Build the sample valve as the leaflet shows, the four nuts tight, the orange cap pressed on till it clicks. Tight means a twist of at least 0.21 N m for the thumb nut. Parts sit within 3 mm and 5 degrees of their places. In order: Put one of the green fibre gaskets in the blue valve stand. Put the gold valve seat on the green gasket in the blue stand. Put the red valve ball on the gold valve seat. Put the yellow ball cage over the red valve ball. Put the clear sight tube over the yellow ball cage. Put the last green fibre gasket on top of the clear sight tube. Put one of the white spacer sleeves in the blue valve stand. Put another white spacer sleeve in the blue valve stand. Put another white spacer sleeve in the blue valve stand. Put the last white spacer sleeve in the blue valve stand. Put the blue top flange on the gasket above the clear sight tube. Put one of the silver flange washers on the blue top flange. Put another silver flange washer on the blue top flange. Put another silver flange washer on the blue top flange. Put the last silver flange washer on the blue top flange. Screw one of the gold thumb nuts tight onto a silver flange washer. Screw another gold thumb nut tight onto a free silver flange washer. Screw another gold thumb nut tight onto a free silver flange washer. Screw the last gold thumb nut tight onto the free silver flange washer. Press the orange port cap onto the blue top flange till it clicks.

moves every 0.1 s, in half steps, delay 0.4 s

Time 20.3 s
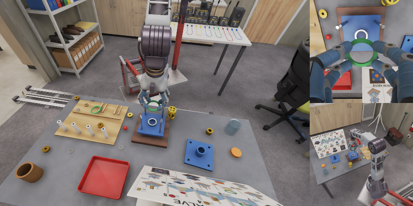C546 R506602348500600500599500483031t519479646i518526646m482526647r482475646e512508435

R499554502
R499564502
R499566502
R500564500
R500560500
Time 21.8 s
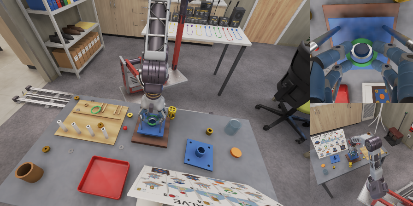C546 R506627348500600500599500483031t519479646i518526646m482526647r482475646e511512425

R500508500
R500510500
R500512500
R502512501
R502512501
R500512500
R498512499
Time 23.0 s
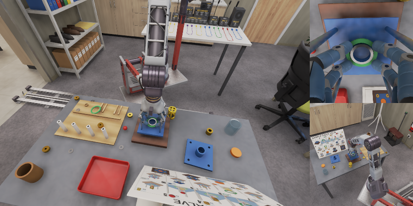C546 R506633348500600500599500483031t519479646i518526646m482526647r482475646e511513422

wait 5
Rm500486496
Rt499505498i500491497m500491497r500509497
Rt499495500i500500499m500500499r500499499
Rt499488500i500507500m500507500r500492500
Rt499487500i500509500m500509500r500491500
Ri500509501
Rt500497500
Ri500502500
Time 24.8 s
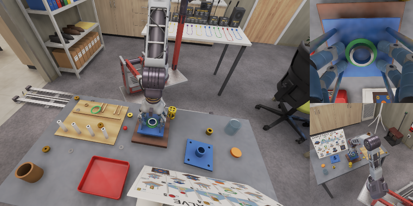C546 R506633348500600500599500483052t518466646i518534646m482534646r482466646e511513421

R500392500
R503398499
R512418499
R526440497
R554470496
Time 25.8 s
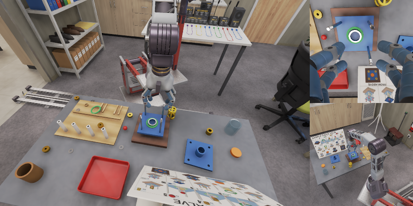C546 R518601347500600500599500483052t518466646i518534646m482534646r482466646e515508436

R625568491
R623572491
R619576491
R614578492
R598574493
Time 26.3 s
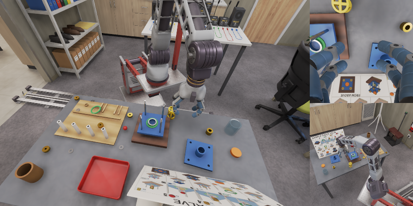C546 R547614346500600500599500483052t518466646i518534646m482534646r482466646e524511427

R581568494
R558556496
R539546497
R520526496
R507512499500500500500
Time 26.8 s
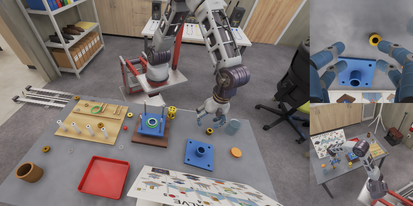C546 R575633345500600500599500483052t518466646i518534646m482534646r482466646e538519415

hold
R500500500
hold
R500504500t500503500i500497500m500497500r500503500
R497514501t500506500i500494500m500494500r500506500
R496522500t500509500i500491500m500490500r500510500
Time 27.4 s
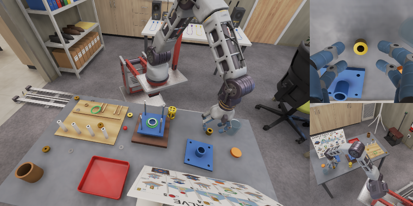C546 R579638345500600500599500483052t518466646i518534646m482534646r482466646e542522412

R496528500m500493500r500507500
R498530499t500503499i500495499m500495499r500505499
R500528500t500500501i500500501m500500501r500500501
R500520500t500503500i500498500m500497500r500503500
R500514500t500500501i500499500m500499500r500501500
R500508500t500505499i500492498m500492498r500508498
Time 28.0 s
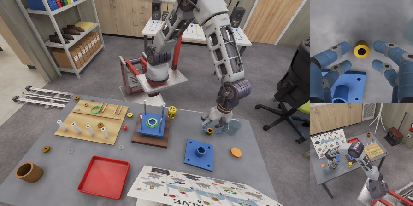C546 R578644345500600500599500483035t518475646i518526646m482525646r482475646e543524409

R500504500t500502500i500498500m500498500r500502500
hold
Rt500505499i500495499m500495499r500505499
Rt500499500i500501500m500501500r500499500
Rt500500501i500500501m500500501r500500501
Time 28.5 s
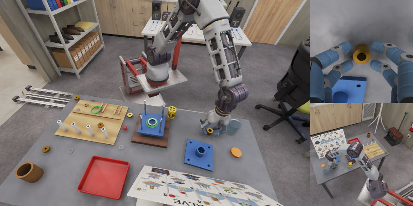C546 R578647345500600500599500483027t518478646i518521645m482521645r482479645e544525408

Rt500502501i500499501m500499501r500501501
Ri500497501m500497501r500503501
Rt500506500i500495500m500495500r500505500
Rt500506500i500495500m500495500r500505500
Rt500505500i500495500m500495500r500505500
Rt500506500i500495500m500495500r500505500
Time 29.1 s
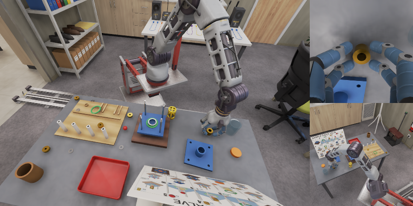C546 R578647345500600500599500483024t518480647i518521647m482520647r482480647e544525408

Rt500506500i500495500m500495500r500505500
Rt500506500i500495500m500495500r500505500
Rt500506500i500495500m500494500r500505500
Ri500499500m500494500r500506500
Rt500505499m500493499r500500499
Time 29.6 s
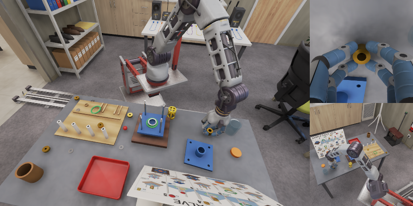C546 R578647345500600500599500483008t518489647i518513647m482513647r482488647e544525408

Rt500506497i500493497m500492496r500506497
Rt500510495i500486494m500487493r500512494
Rt500513493i500481491m500482490r500518491
Rr500517492
R500496500
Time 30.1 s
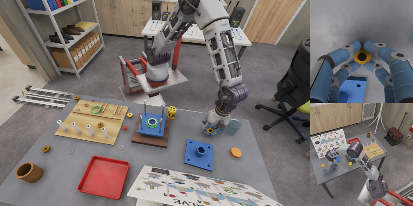C546 R578647345500600500599500483004t519493648i518512647m482510648r482490647e544525408

R500492500i500484493
R496482500
R486468502
R470454503
R447440502
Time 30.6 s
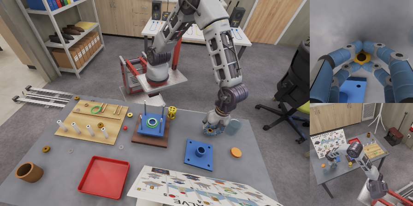C546 R578647345500600500599500483000t520496646i518509646m482507646r482492646e544525408

R424430504
R407420507
R397420509
R391420508
R386424508
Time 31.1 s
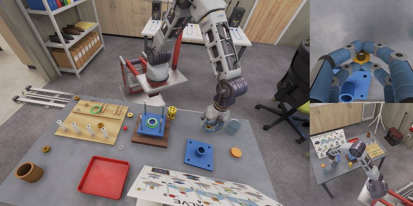C546 R570636345500600500599500483000t520496646i518509646m482506645r482493646e536518415

R385426507
R384432509
R382438508
R384446509
R391460508
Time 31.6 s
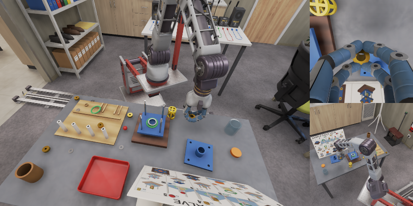C546 R541615346500600500599500483000t520496646i518509646m482506645r482493646e522511428

R407478507
R427500503
R450524502
R472550502
R488568501
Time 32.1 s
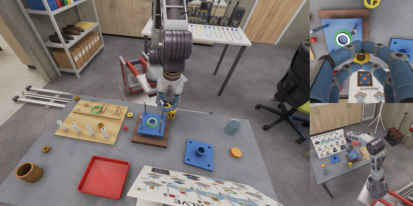C546 R515603348500600500599500483000t520496646i518509646m482506645r482493646e514508435

R497580501
R500576500500500500500
R500564500
R500542500
R500520500
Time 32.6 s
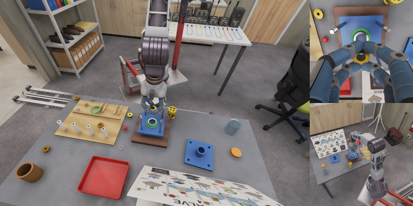C546 R506616348500600500599500483000t520496646i518509646m482506645r482493646e512510430

hold
R500500500
hold
hold
R502500501
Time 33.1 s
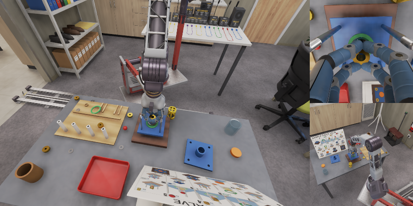C546 R506625348500600500599500483000t520496646i518509646m482506645r482493646e512511425

R502502501
R502506501
R500510500
R500512500
R500512500
R500510500
R500510500
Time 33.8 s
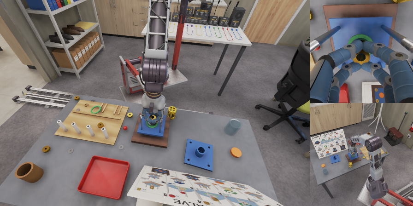C546 R506627348500600500599500483000t520496646i518509646m482506645r482493646e512512425

R500512500
R500512500
R500512500
R500510500
hold
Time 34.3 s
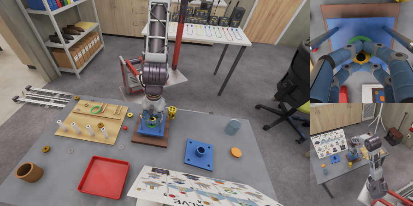C546 R506630348500600500599500483000t520496646i518509646m482506645r482493646e511512423

R500500500
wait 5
Rt499509495i500485493m500488494r500514493
Rt499500498i500494496m500497497r500505497
Rt499487500i500507499m500510500r500491500
Rt499481501i500515501m500518502r500483501
Rt499481501i500516501m500519502r500482501
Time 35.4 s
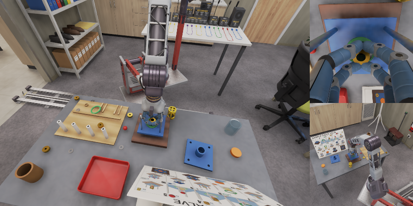C546 R506631348500600500599500483000t520496646i518509646m482506645r482493646e511513422

Rt498487501i500512502r500484501
Rt499496501i500505501m500506501r500491501
Rt499500500i500501500m500501500r500499500
R500494500t500502500r500502500
R500472500i500499500r500503500
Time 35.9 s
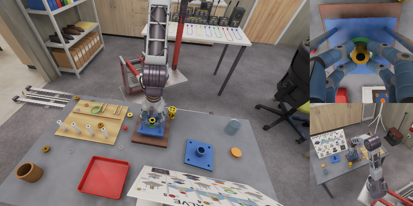C546 R506631348500600500599500483032t519475646i518523646m482523646r482476646e511513422

R500444500
R500416500
R497402501500502500500r500501500
R491402500500508500500
R479414501501520503500
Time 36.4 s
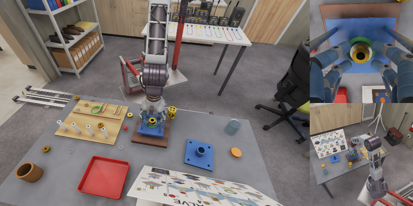C546 R506628348500600500599500483032t518476647i518524647m482525647r482475646e512511425

R461432503498540508500
R440448503496558512500
R427470503495572513500
R419490504493578514500
R417510505489580517500
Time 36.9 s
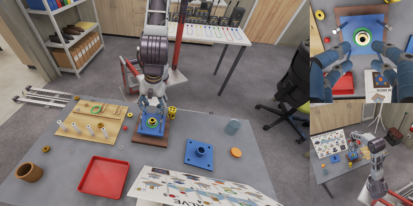C546 R504605348499600500596501474032t518476647i518524647m482525647r482476647e512508435

R417530505487580516500
R422560503486576515500
R431586503485568512500
R449610503488550510500
R467620503490534506500
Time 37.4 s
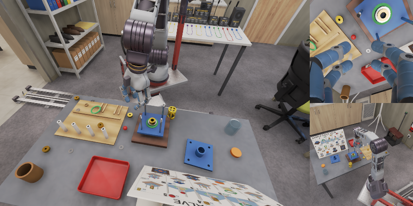C546 R484601348486599497561507421032t518476647i518524647m482525646r482476647e509508436

R483616503
R495598502496506503500
R500576500
R503552499
R502528501
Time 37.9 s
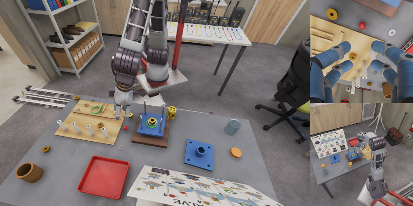C546 R470625349477597496518500402032t518476647i518524647m482525646r482476647e504512424

hold
hold
hold
R498508499
R496520498
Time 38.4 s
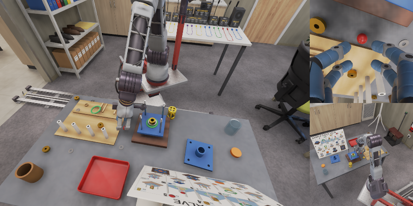C546 R470640349476597496517500402032t518476647i518524647m482525646r482476647e502515417

R495528497
R495530497
R494526499
R494524499
R496516500
R497512501
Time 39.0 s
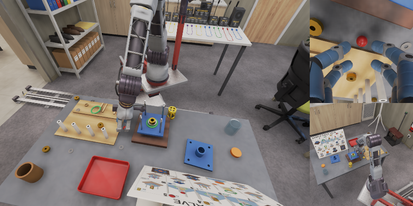C546 R469644348476597496517500402032t518476647i518524647m482525646r482476647e501517414

hold
hold
hold
Rt500502500i500498500m500498500r500502500
Rt500505500i500495500m500495500r500505500
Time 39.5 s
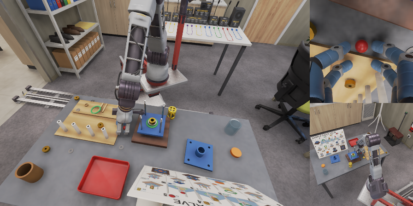C546 R468648348476597496517500402032t518476647i518524647m482525646r482476647e500519412

Ri500495500
Rt500505500i500495500m500495500r500505500
Rt500505500i500495500m500495500r500505500
Rt500505500i500495500m500495500r500505500
Rt500500499i500499500m500495500r500505500
Rt500499499m500495500r500505500
Rt500499500m500495500r500505500
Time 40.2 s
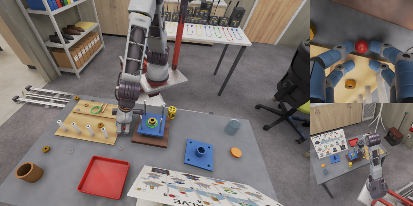C546 R468648348476597496517500402020t518482647i518519647m482519647r482482647e500519412

Rt500501500i500497499m500499500r500501500
Rt500505499i500492497m500495498r500505498
Rt500508497i500488495m500492496r500508496
R500498500i500489496
R501492498t500508498i500489497
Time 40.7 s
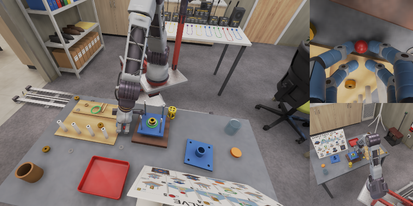C546 R468648348476597496517500402021t518481647i518518647m482512647r482488647e500519412

R499476497t500508498
R500458500
R500432500
R498406499
R505386498501498498500
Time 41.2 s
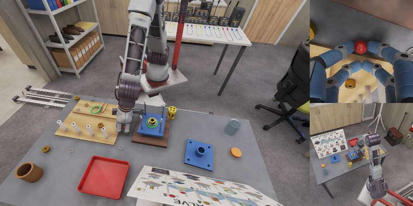C546 R468647348476597496517500402017t518483647i518516647m482507644r482494644e500518413

R517378497502498496500
R540382496505496491500
R568392494505492487500
R591410492505490480500
R603428491505488478500
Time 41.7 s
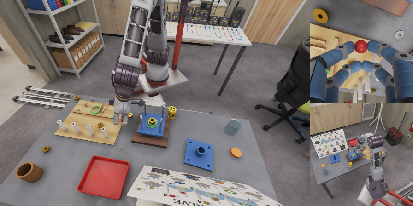C546 R469626348477597495518500402017t518483647i518517647m482507644r482494644e504512426

R599450490505488478500
R588466490505490480500
R566486493504492484500
R545504496503494490500
R523530498
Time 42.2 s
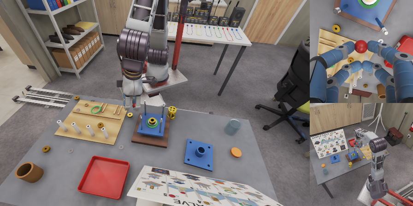C546 R489602347491600498526500403017t518483647i518517647m482507644r482494644e510508435

R508558497
R502578501499500497500
R500588500
R500584500
R500570500
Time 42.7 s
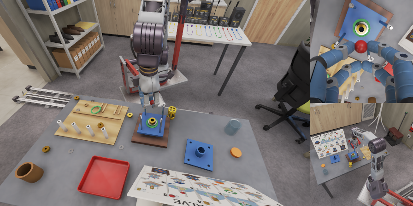C546 R502605346499600500531501405017t518483647i518517647m482507644r482494644e511509433

R500544500
R500520500
R500504500
hold
hold
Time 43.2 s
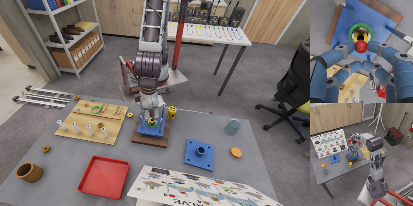C546 R502623346500600500531500405017t518483647i518517647m482507644r482494644e510512425

hold
R500504500
R503508499
R503512499
R502510501
R500510500
R500510500
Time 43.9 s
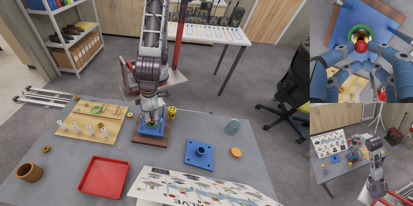C546 R502625346500600500531500405017t518483647i518517647m482507644r482494644e510512425

R500510500
R500510500
R500510500
R500510500
R500506500
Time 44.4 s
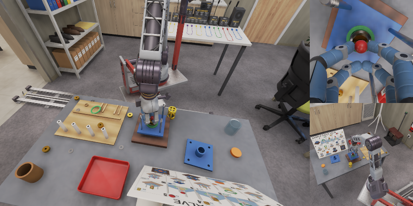C546 R502627346500600500531500405017t518483647i518517647m482507644r482494644e510512423

R500500500
hold
hold
hold
hold
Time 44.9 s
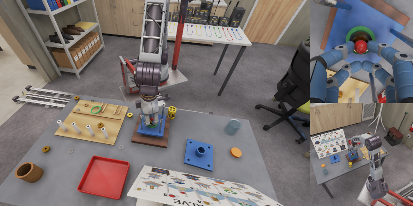C546 R502628346501600500531500405017t518483647i518516647m482507644r482494644e510513423

hold
Rt500506497i500492497m500498499
Rt500502499i500497499m500499500r500501500
Rt500499500i500501500m500501500r500499500
hold
Rt500499500i500501500m500501500r500499500
Rt500499500i500501500m500501500r500499500
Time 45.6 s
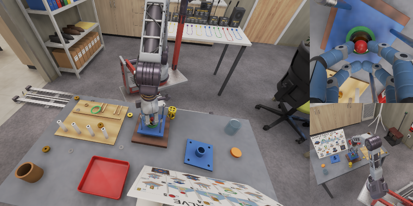C546 R502628346500600500531500405018t518483647i518517647m482507644r482494644e510513423

Rt500497500i500503500m500503500r500497500
Rt500496500i500504500m500509501r500491501
Rt500497500i500503500m500510502r500489502
Rt500500499m500509502
R500496500t500501500r500494502
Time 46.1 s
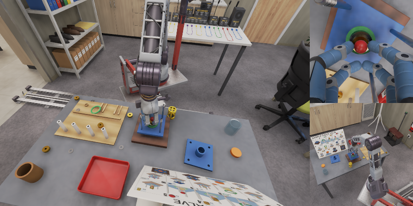C546 R502628346500600500531500405022t518481647i518518647m482508644r482492644e510513423

R500476500m500503501
R500450500i500499499
R500422500r500499500
R500408500m500501500r500499500
R504410502
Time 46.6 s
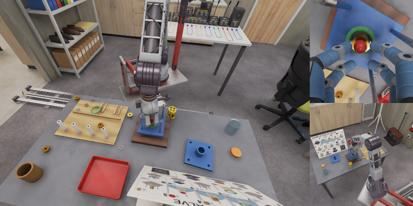C546 R502627346500600500531500405027t518478647i518522647m482519646r482480647e510512423

R512422508502502501500
R535432524502508501500
R561440544500514500500
R586460561500518500500
R598484572500520500500
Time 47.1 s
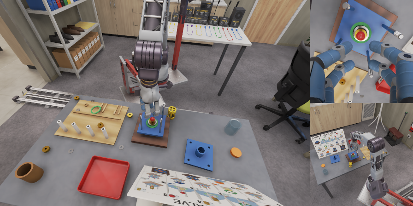C546 R502608347500600499531499405026t518479647i518520646m482520646r482479647e511509433

R597514569501520498500
R583542562501516498500
R562574545501512498500
R545592531500510500500
R523600516
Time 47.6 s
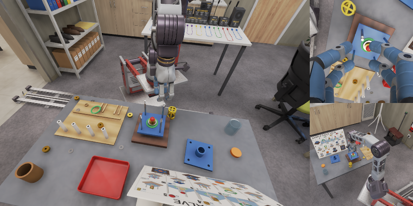C546 R522599362500600499516499401026t518479647i518520646m482521646r482479647e515506450

R510596507
R501580503501500498500
R499558502
R500530500
hold
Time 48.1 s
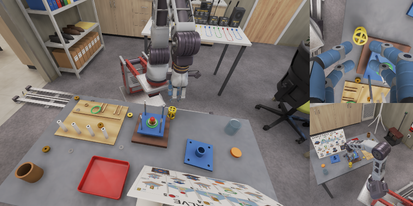C546 R532618370499600500509500400026t518479647i518520646m482521646r482479647e517506446

hold
R500500500
hold
R500502500t500497500i500504500m500504500r500496500
R499504502t500494500i500507500m500507500r500493500
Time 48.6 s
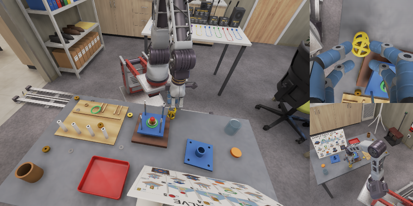C546 R532628370500600500509500400026t518479647i518520646m482521646r482479647e518507441

R499508502t500491500i500510501m500510501r500490500
R501512503i500508500m500507500
R502522501i500505500
R502530501
R500532500m500501500
R499526502
R500518500
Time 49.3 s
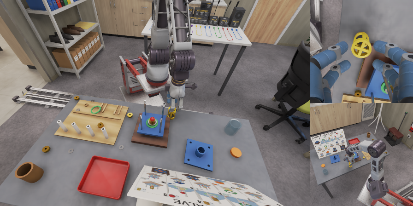C546 R532631370500600500509500400045t518469647i518530647m482530647r482470647e519507440

R500512500
R500508500
hold
hold
hold
